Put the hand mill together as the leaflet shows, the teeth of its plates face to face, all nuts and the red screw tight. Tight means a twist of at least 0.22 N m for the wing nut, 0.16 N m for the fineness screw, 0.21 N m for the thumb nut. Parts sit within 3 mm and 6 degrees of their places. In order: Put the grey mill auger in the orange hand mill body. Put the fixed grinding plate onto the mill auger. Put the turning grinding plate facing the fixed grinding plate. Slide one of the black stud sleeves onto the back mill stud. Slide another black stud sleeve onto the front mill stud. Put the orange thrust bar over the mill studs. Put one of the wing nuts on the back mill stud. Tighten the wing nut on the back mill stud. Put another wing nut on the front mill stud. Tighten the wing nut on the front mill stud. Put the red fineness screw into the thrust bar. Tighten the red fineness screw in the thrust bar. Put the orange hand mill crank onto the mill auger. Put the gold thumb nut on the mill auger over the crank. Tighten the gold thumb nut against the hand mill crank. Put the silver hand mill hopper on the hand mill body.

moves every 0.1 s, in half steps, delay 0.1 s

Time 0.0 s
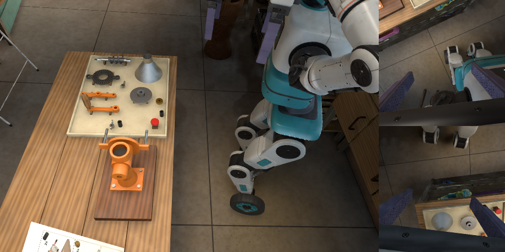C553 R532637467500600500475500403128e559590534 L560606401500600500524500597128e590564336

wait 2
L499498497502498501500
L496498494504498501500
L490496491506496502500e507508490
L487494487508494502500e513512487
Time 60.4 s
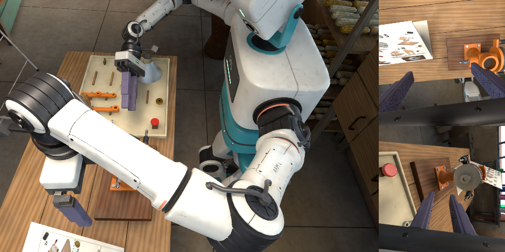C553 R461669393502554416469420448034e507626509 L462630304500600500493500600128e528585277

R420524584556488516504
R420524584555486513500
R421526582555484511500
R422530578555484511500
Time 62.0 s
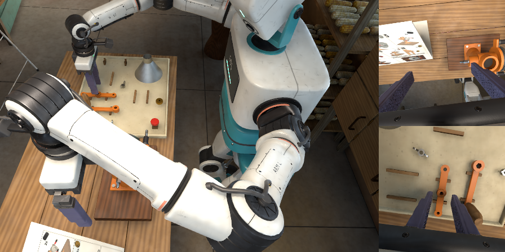C553 R424691433500600500504500400042e487611472 L462630304500600500493500600128e528585277

R500542500e497516495
R499532497e498510493
R501524498
R500514500
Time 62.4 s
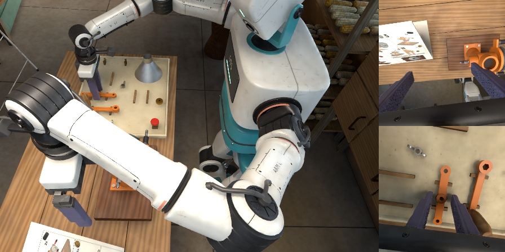C553 R424700433500600500504500400042e486615471 L462630304500600500493500600128e528585277

hold
hold
R500500500500500500460
hold
hold
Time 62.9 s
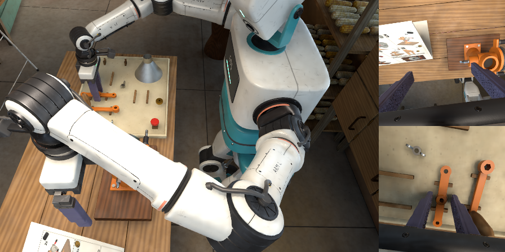C553 R424701433500600500504500400042e486616471 L462630304500600500493500600128e528585277

hold
hold
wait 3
R500476500498506499500
R503452497494516500500
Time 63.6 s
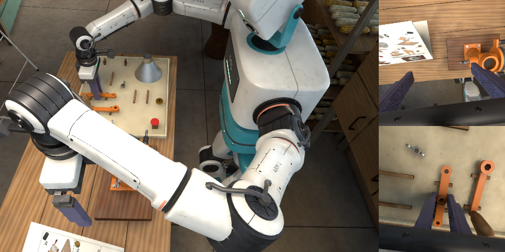C553 R424701433500600500504500400026e486616471 L462630304500600500493500600128e528585277

R512434483480542498500
R526430466465570491500
R536436455457584482500
R543450445454588475500e528490568
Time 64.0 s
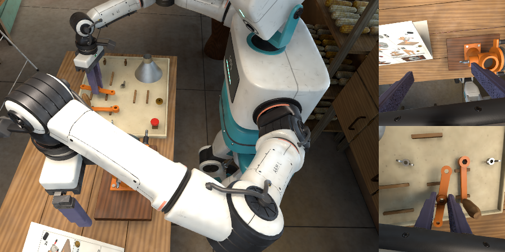C553 R427688429500599485473486405026e489610479 L462630304500600500493500600128e528585277

R546460437454586466500
R549464434454584460500
R549468432455580452500
R552472431455576445500
